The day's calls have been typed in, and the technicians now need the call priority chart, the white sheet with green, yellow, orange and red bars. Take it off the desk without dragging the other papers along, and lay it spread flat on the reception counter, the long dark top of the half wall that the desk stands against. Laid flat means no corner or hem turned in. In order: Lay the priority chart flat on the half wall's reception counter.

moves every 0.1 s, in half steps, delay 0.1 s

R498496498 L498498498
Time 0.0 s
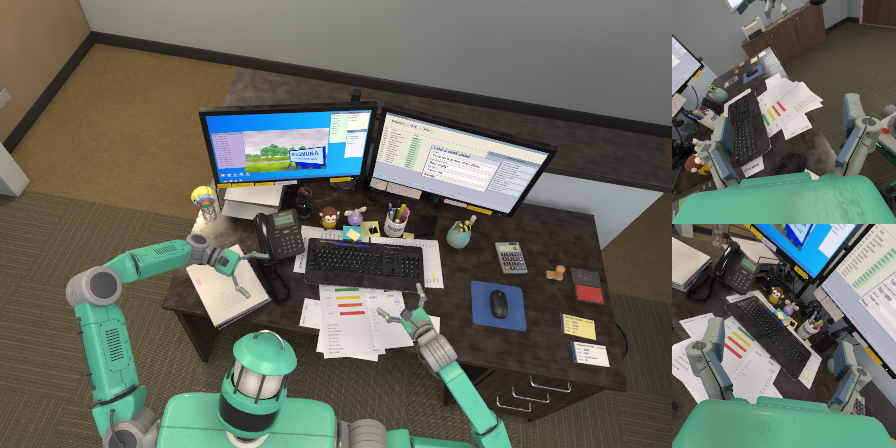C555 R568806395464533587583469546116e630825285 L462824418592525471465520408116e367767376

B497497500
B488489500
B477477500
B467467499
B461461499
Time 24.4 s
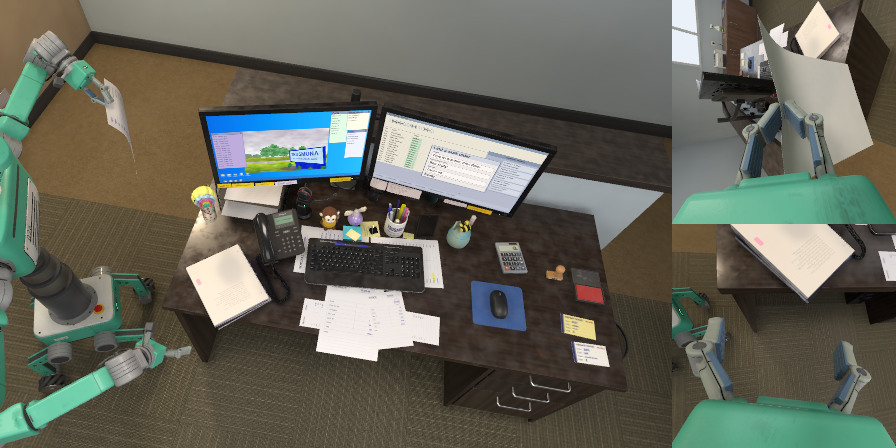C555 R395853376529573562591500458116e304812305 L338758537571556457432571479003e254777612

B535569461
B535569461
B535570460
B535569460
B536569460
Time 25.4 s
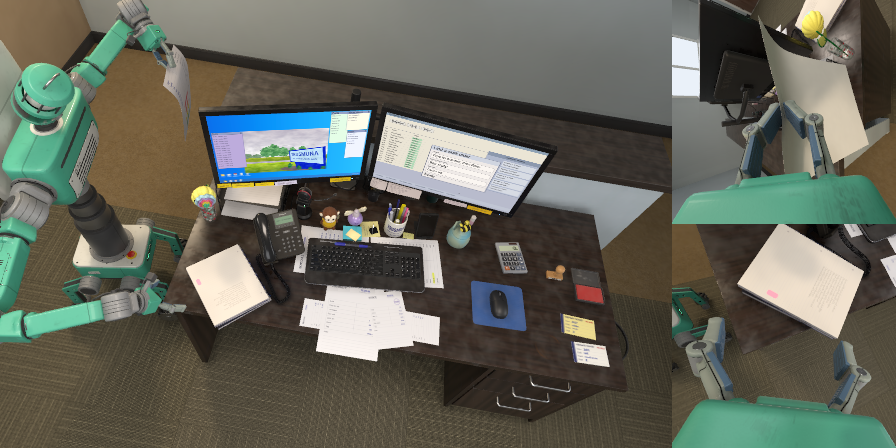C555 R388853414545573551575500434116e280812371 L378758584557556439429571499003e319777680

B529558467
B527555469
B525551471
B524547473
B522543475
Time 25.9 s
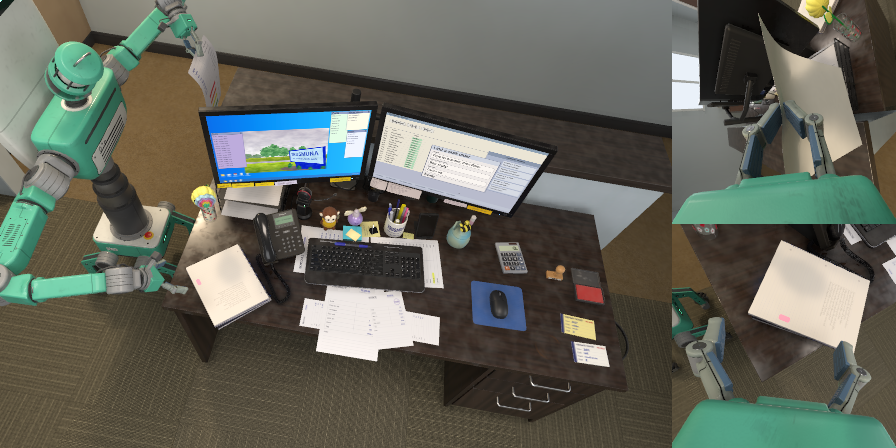C555 R389852431550573545567500426116e276812400 L398758601549555433430571507003e350777703

B519539478
B516534481
B514529484
B512524486
B509519489
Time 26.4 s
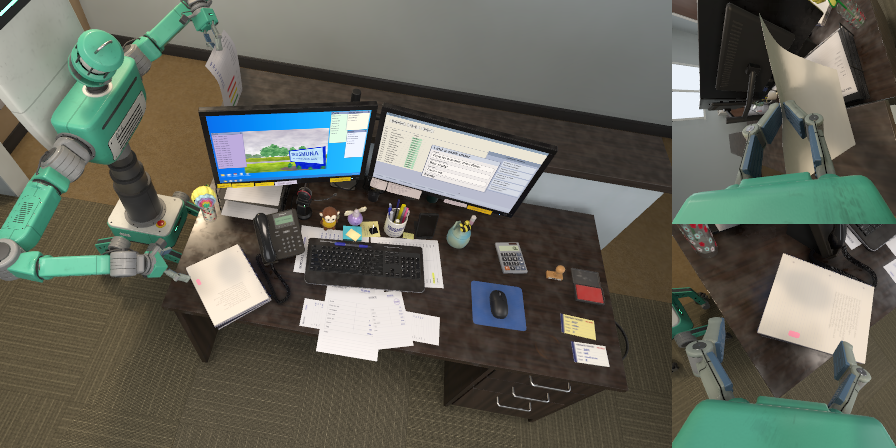C555 R390852442554573541561500421116e276812420 L413758611544555429430571512003e373777715

B506513492
B503507496
hold
hold
hold
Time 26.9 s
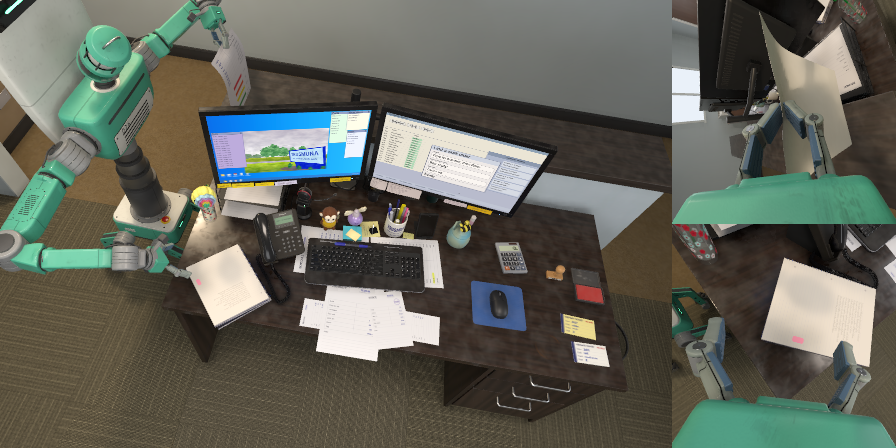C555 R390852445555573540559500419116e276812426 L417758613542555428431571514003e380777719

hold
hold
hold
hold
L514498509
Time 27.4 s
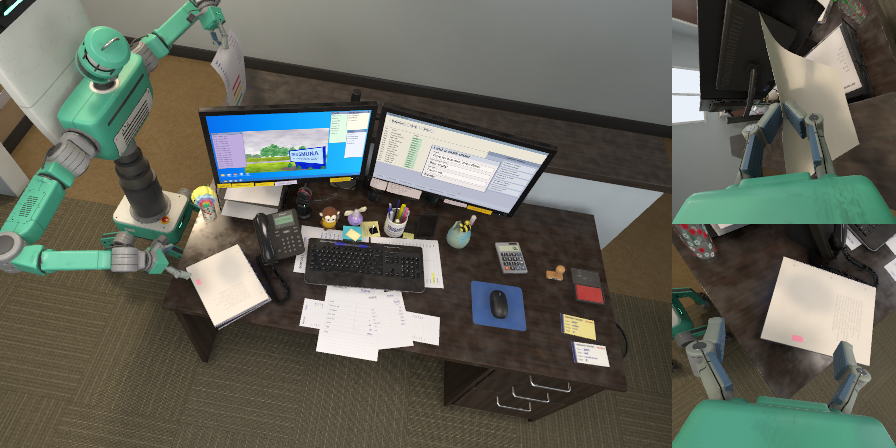C555 R390853444555573540559500420116e276812425 L417758612542556428431571514003e380777719

L531500516
L561502526
L582502531500500498500
L598502536
L604502538498498496500
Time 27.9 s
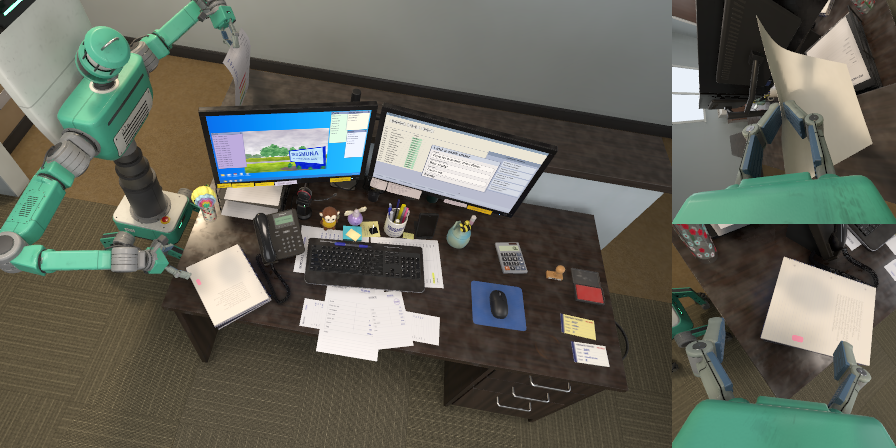C555 R390853445555573540559500420116e276812426 L431758617542556428431571515003e382780718

L606502540498498496500
L606502542
L606502540500498496500
L606502538
L606502540
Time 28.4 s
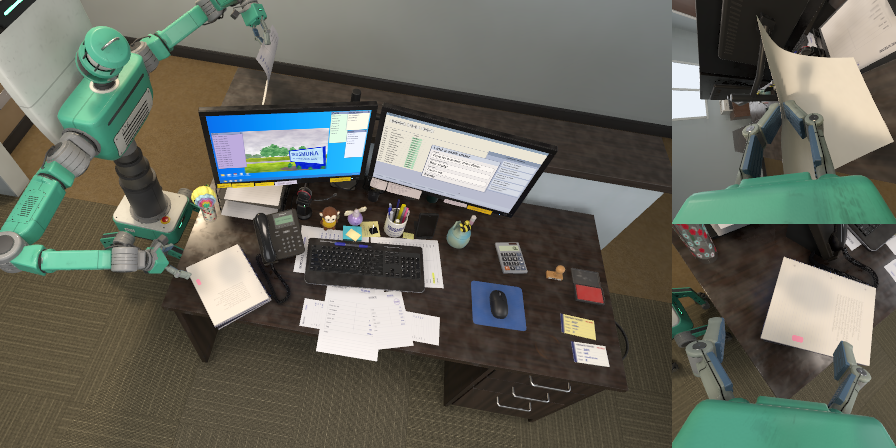C555 R390853445555573540559500419116e276812425 L456760626543554428432572514003e387781714

L604502540498498496500
L604504538
L600506536500498496500
L582516531500498494500
L555526523498498492500
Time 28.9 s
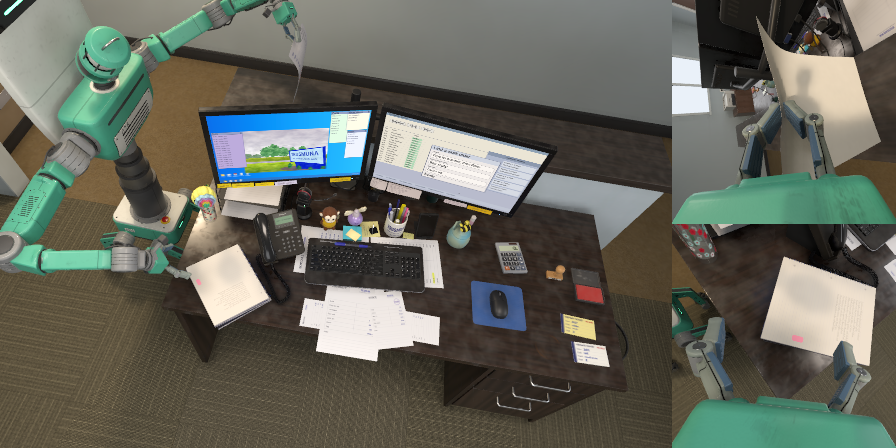C555 R390853444555573540559500419116e276812426 L486762635544553428434574514003e396780699

L513536517498498492500
L475544515e487544545
L445546515
L431548514
L423550512
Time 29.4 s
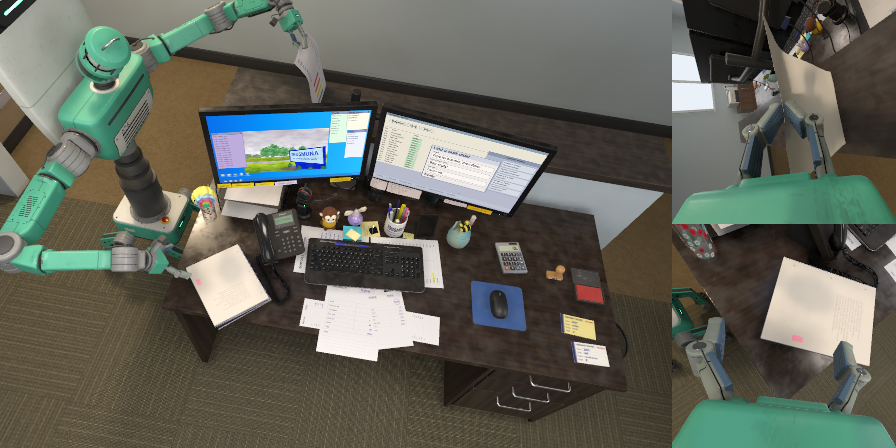C555 R390853444555573540559500420116e275812426 L486772639548551428437576512003e394788708

L423554512500502498500
L425558512498502498500
L429562512498502498500
L431564512498502496500
L435566512
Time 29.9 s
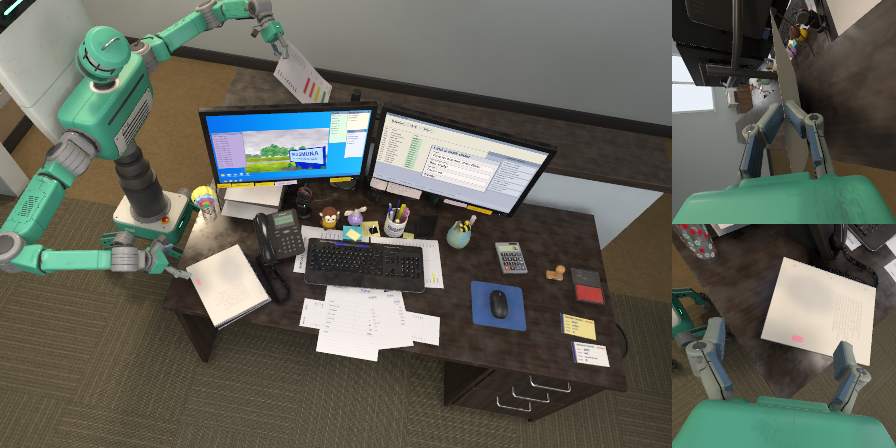C555 R390853444555573540559500420116e276812426 L467787641549549428438578512003e380798726

L437572510500502496500
L441572509498500496500
L445572509498500496500
L447568509498502496500
L451564509500502496500
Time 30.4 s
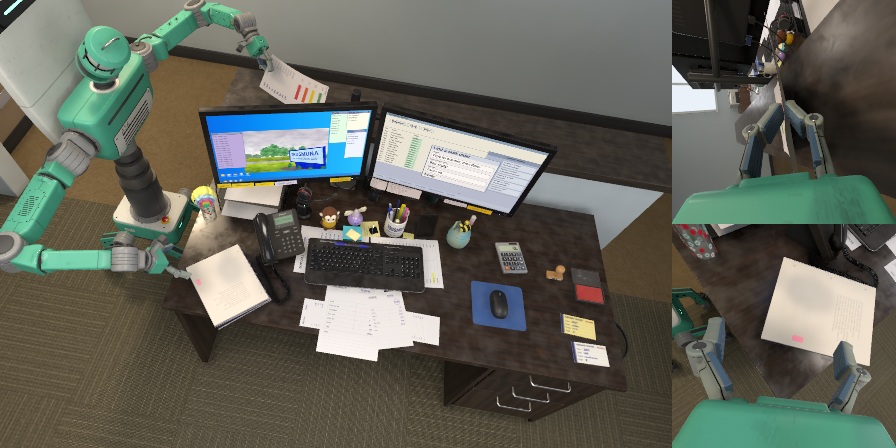C555 R390853445555573540559500420116e276812425 L452805644551547428441580510003e364804737

L455560507500500496500
L457552508500500496500
L457548508500502496500
L461536508
L466528506
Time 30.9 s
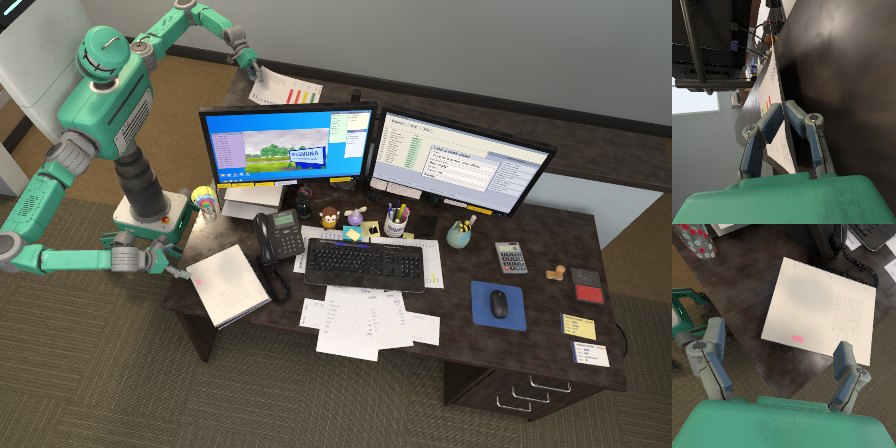C555 R390853445555573540559500420116e276812425 L440821646552544427445583511003e351807743

L476516505500500500500
L484510503
hold
L496500502
hold
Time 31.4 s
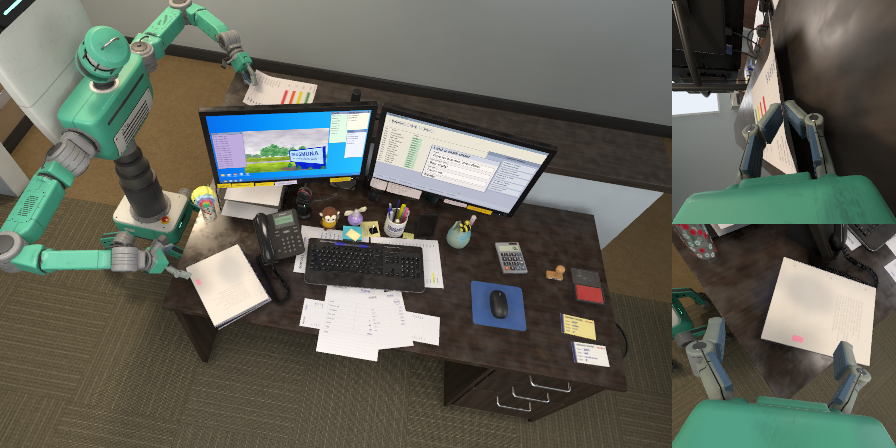C555 R390853445555573540559500420116e276812425 L435826646552544427445583511003e346807745

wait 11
L498492500500500500521
L498488500
L496484502
L492484506
L483488509
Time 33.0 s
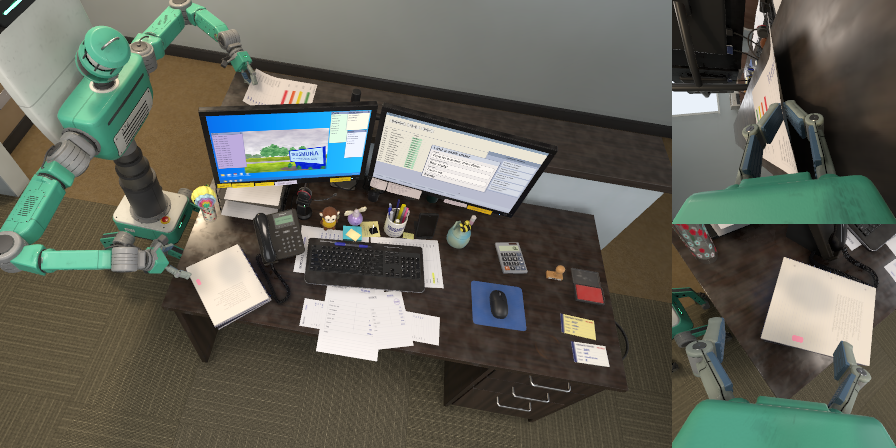C555 R390853445555573540559500420116e276812425 L435824646552545427445583511009e346807744

L475492515
L461494522
L446490529
L436478534
L432464536498500500534e417494507
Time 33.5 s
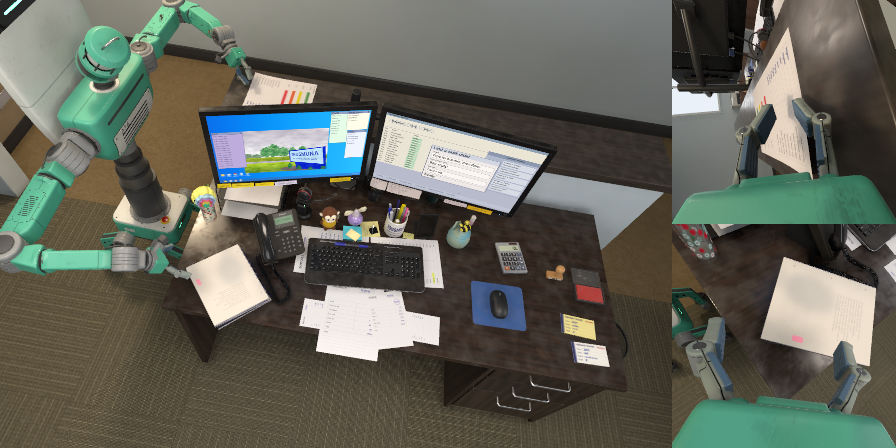C555 R390853445555573540559500420116e276812425 L427822651552544427445583511024e336807747

L440442533e432496504
L452424525500502500540e456498501
L469408516500502500540e490500499
L483408509500500500540
L494438506500500500540
